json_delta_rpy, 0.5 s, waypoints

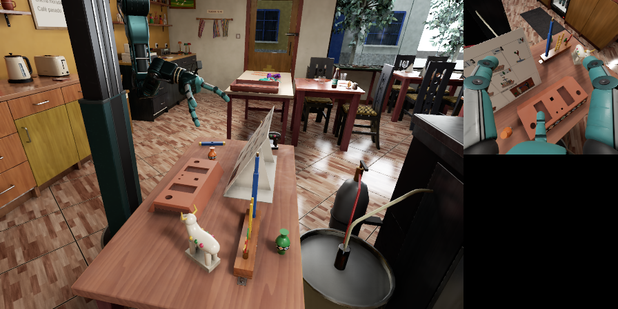R 408 -289 308, 57 -55 -61, -82 -44 -36, 148, tips 0 -84 153, 73 42 153, -73 42 153. Base. Camera 544 -1166 558, -4 90 -44, 100 6 3

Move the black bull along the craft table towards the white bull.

{"arm": {"position": {"x": 15.1, "y": 11.2, "z": 0.2}, "rotation": {"roll": -3.8, "pitch": 2.6, "yaw": 5.0}, "grip": 0.85, "thumb": {"thumb_x": 0.0, "thumb_y": 12.0, "thumb_z": 0.0}, "index": {"index_x": -11.4, "index_y": -6.8, "index_z": 0.2}, "middle": {"middle_x": 11.4, "middle_y": -6.8, "middle_z": 0.2}}}
